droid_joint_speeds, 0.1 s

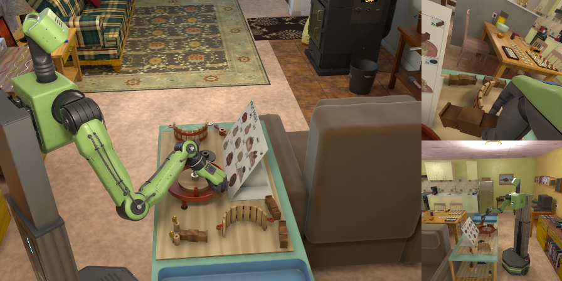R joints 1 32 114 -93 76, 462 -382 170, 16 7 -99, 40 -92 0, 11, tips 14 29 124, 16 65 125, 7 45 63, -10 42 56. Torso joints 824. Base. Camera -410 -1348 1292, 54 62 -57, 75 -66 -1

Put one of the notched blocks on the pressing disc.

[0.02, -0.37, 0.18, 0.23, -0.60, 1.00, 0.009, -0.007, 0.008, 0.000, 0.000, 0.000, 0.000, 0.000, 0.000, 0.000, 0.010, -0.009, 0.000, 0.000, 0.000, 0.00]
